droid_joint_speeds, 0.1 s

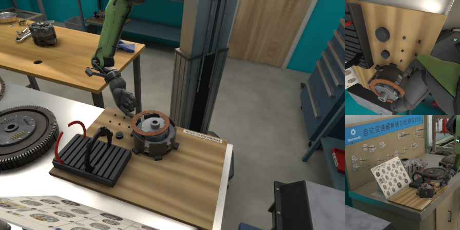R joints -48 35 43 63 -154, 56 -467 97, 98 21 5, 5 -1 -100, 45, tips 15 6 124, 15 90 125, 6 44 74, -10 40 66. Torso joints 911. Base. Camera 626 -728 617, -59 46 -66, 56 82 7

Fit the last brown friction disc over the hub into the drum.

[0.03, -0.02, 0.16, -0.27, 0.01, 0.72, 0.000, 0.029, 0.000, 0.000, -0.036, 0.000, 0.000, 0.000, 0.000, 0.000, 0.000, 0.000, 0.001, 0.000, 0.000, 0.00]
